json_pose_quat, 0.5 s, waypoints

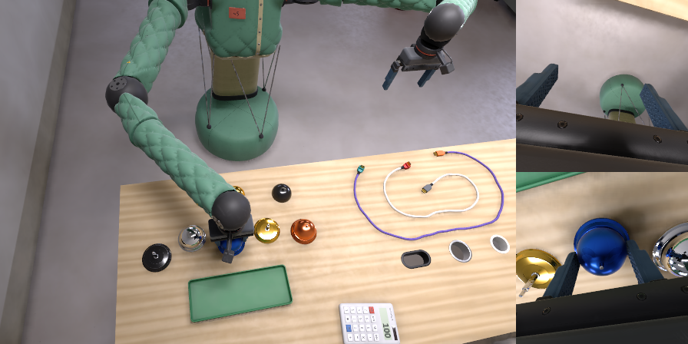R 1015 -185 33, 0 0 -100, 0 -100 0, 63. L 672 400 233, 0 0 -100, 0 -100 0, 110. Camera 1291 -228 901, -48 16 -86, 18 98 8
{"right": {"position": [1.015, -0.185, 0.033], "rotation": [0.002, -1.000, -0.001, 0.000], "gripper": 0.063}, "left": {"position": [0.672, 0.400, 0.233], "rotation": [0.000, -1.000, 0.000, 0.001], "gripper": 0.110}}

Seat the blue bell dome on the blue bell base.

{"right": {"position": [1.015, -0.186, 0.030], "rotation": [0.001, -1.000, -0.001, 0.002], "gripper": 0.086}, "left": {"rotation": [0.001, -1.000, 0.000, 0.000]}}
